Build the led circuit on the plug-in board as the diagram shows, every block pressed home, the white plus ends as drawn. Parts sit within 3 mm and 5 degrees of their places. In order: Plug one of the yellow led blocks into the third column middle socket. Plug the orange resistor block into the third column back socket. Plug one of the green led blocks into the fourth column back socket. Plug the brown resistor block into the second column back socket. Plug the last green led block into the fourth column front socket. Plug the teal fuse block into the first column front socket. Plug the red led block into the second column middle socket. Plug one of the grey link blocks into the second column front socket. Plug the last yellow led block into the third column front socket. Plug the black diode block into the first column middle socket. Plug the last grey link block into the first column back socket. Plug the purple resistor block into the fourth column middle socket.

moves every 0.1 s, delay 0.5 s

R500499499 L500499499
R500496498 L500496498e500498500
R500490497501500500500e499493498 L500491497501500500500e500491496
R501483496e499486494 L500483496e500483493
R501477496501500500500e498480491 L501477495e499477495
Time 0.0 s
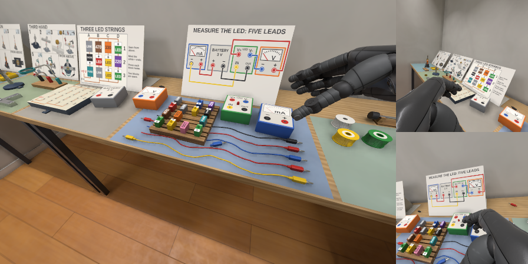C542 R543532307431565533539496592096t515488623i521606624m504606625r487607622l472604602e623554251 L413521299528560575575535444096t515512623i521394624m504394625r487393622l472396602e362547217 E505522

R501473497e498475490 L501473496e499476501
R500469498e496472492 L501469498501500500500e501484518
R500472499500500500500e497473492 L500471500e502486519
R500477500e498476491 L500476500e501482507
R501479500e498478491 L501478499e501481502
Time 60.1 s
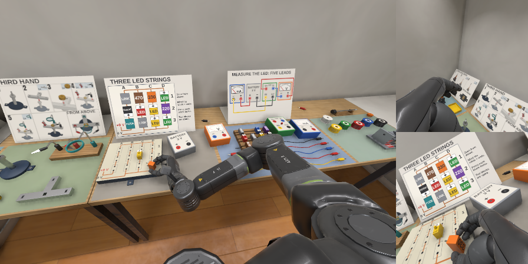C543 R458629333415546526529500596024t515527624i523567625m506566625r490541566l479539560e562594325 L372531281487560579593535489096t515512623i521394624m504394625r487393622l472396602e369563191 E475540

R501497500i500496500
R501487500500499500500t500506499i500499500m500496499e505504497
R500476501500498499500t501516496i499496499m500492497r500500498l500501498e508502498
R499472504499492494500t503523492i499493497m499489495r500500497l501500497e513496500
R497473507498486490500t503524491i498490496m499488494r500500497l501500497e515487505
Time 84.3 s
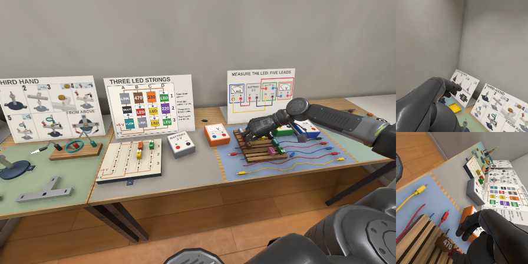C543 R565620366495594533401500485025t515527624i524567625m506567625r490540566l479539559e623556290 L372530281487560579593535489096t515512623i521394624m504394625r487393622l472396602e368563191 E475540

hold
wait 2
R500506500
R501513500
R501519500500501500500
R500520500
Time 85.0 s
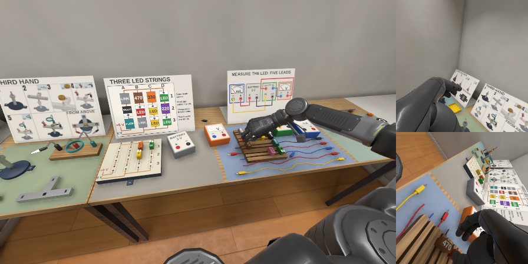C543 R564620366495594533401500485025t515527624i524567625m506567625r490540566l479539559e623556290 L372530281487560579593535489096t515512623i521394624m504394625r487393622l472396602e368563191 E475540

R499516500
R499510500t500501500i499499500m500497500
R500505500t500504500i499497500m500495500
Rm500495500
R500501500t500503500i500497500m500495500
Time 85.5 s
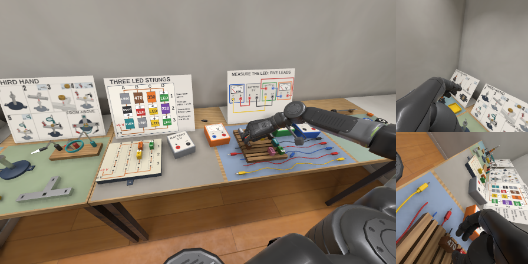C543 R565625367495594533401500486025t515527624i524567625m506567625r490540566l479539559e622556292 L372530281487560579593535489096t515512623i521394624m504394625r487393622l472396602e368563191 E475540

Rt500503500i500497500m500495500
Rt500498501i500497501m501500500
R500497500t500498500i500497500m500501499
R500487500i500495500
R499474500i500495500
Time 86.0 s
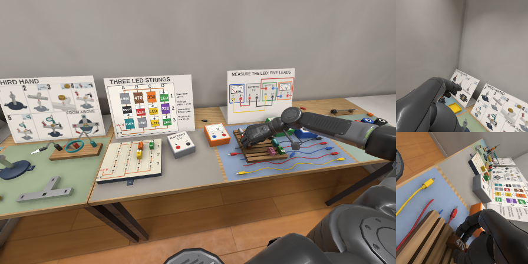C543 R565629367495594534401500486018t515530624i523564625m506562625r490540566l479539559e622557292 L372530281487560579593535489096t515512623i521394624m504394625r487393622l472396602e368563191 E475540

R495461500i500495500
R489454499t501506499i500499499m500499500
R479460499t502516496i499496497m500495498r500500498l500500498
R469471499t503523492i498492496m500491496r500500497
R455485498500499500500t502522493i498489496m499491496r500500497l501500497
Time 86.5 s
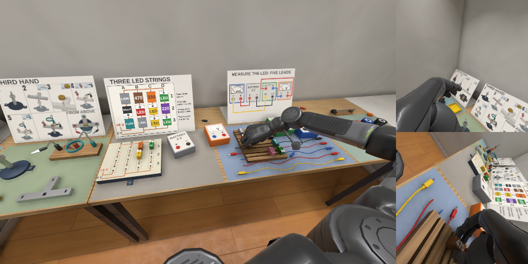C543 R565627366495594533401500486017t515528624i524559626m506561625r490540566l479539559e622556291 L372530281487560579593535489096t515512623i521394624m504394625r487393622l472396602e368563191 E475540

R444493498t502520493i498488496r500500497
R436498497m499491496r500500497l501500498e482498532
R433500496r500500497l500500498
R431499496r500500497l500500498
R431500496
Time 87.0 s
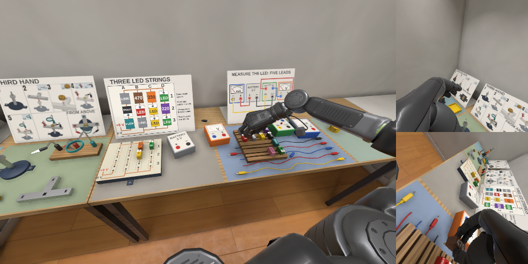C543 R556609366495594534401500486013t515532623i524559625m507560624r490540564l479539557e621555293 L372530281487560579593535489096t515512623i521394624m504394625r487393622l472396602e368563191 E475540

R432499496r500501497l500501498e461495539
R433499496
R433499497
R432499496500499500500r499501499l500501499
R432500496e445495530
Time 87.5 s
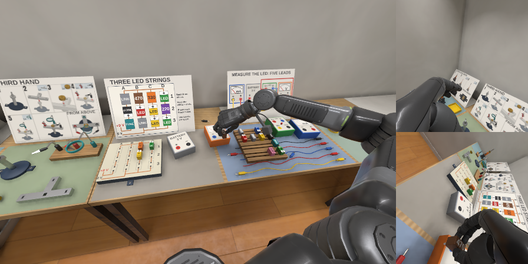C543 R524609364495594534401500485013t515532624i524559625m506560624r491540559l479539554e609555310 L372531281487560579593535489096t515512623i521394624m504394625r487393622l472396602e368563191 E475540

R432499496e442493526
R432499496r500502499l500501499
R433499496
R433499496
R434498496e437500507
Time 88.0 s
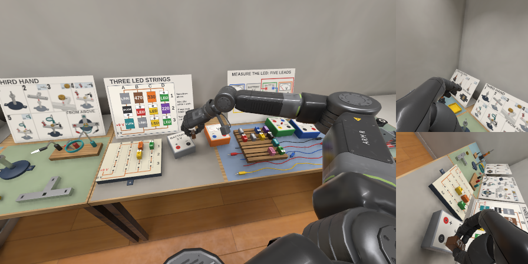C543 R490609362495594533401501485013t515532624i524559625m506560624r490541557l479541552e585552327 L372530281487560579593535489096t515512623i521394624m504394625r487393622l472396602e369563191 E475540

R434498496501499501500e436500502
R436499497e437502497
R444503497e442507494
R454509497e453509491
R468519498
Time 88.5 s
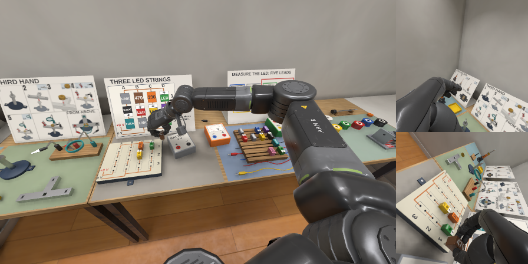C543 R456609361496594533401501484013t515532624i524559625m506560624r490543556l478542551e554552335 L372531281487560579593535489096t515512623i521394624m504394625r487393622l472396602e369563191 E475540

R480528500
R491530501
R497525500
R501514500
R502506499
